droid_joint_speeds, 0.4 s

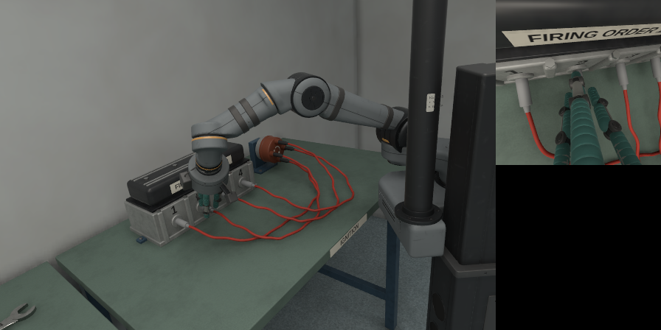R joints -50 -55 55 58 -58 78 11, 175 655 62, 49 23 -84, 87 -12 48, 32. Torso joints 673. Base. Camera -711 444 544, 92 8 -38, 4 -99 -13

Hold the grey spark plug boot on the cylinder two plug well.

[0.07, -0.11, -0.19, 0.08, 0.08, 0.03, 0.01, 0.53, 0.000, 0.000, 0.000, 0.000]
